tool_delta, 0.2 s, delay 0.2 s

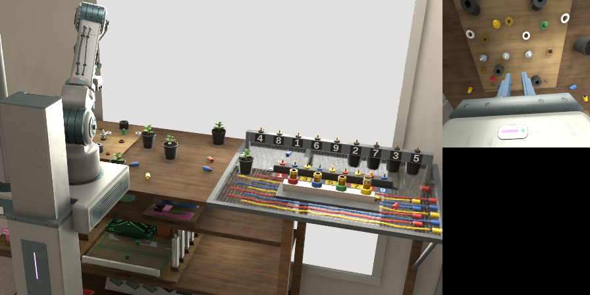R -505 803 2212, 0 100 -1, 97 -1 -25, 22. Base. Camera 962, 1 40 92, 100 -3 0

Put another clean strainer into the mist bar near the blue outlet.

R521406534500501500500 B500500500
